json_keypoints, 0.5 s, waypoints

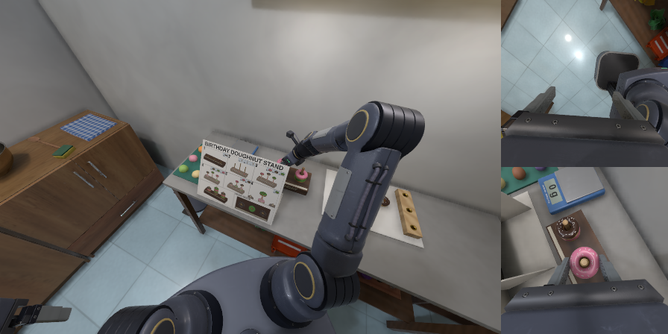R 538 -322 926, 43 25 -87, 50 -87 0, 55. L 141 401 1086, 0 0 -100, 0 -100 0, 110. Base. Camera 47 -21 1530, 63 -17 -75, -26 -96 0
{"right": {"points": [486.4, -352.4, 1029.7, 519.7, -289.6, 926.1, 556.9, -354.7, 925.7]}, "left": {"points": [141.6, 400.9, 1206.0, 141.4, 336.0, 1086.0, 141.3, 466.0, 1086.1]}, "base": [0.0, 0.0, 0.000]}

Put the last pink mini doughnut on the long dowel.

{"right": {"points": [485.8, -352.7, 1013.4, 514.9, -282.2, 909.8, 561.0, -363.0, 909.5]}, "left": {"points": [141.0, 400.3, 1206.3, 140.9, 335.4, 1086.2, 140.9, 465.4, 1086.4]}, "base": [0.5, 0.1, 0.001]}
